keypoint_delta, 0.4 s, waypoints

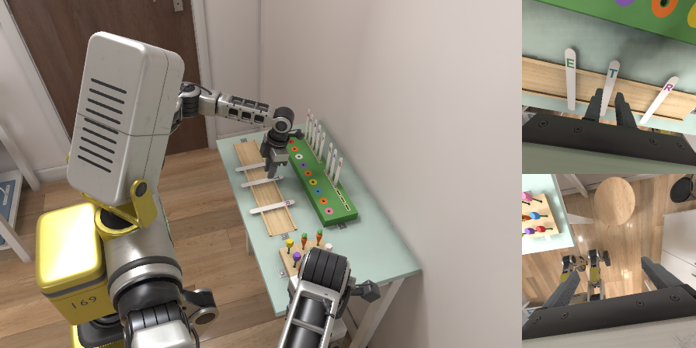R 92 685 268, 0 100 0, 37 0 -93, 110. L 35 897 874, -17 98 -5, 30 0 -96, 23. Base. Camera 947, 1 72 69, 100 -1 0

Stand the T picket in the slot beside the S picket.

R500500500 L500504500499500501499500501 B500500500
